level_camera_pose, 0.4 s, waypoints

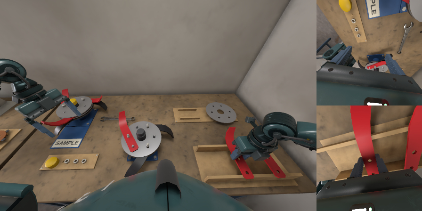R 329 457 185, 0 100 1, 100 0 3, 36. L -359 339 263, 30 94 -13, 38 0 92, 98. Base. Camera 527, 0 69 73, 100 0 0
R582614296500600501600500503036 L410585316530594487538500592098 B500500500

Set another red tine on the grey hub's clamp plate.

R581606297500600501600500500000
